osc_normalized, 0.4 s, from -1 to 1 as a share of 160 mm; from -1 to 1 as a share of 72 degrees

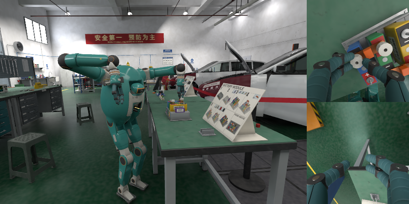R 395 -448 206, 28 -16 -95, -46 84 -28, 31, tips 0 -25 146, 12 24 147, -12 24 147. L 462 172 147, 0 -1 -100, 18 -98 1, 16, tips 0 17 145, 12 -15 146, -12 -17 147. Base. Camera 1101 -1073 378, -58 79 -19, 81 59 -3

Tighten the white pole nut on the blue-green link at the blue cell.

[0.000, 0.000, 0.000, 0.000, 0.000, 0.000, 0.50, 0.000, 0.000, 0.000, 0.000, 0.000, 0.000, 0.000, 0.000, 0.000, -0.010, -0.002, 0.000, 0.000, -0.007, -0.525, 0.98, 0.000, 0.000, 0.000, 0.000, 0.000, 0.000, 0.000, 0.000, 0.000, 0.000, 0.000, 0.000]
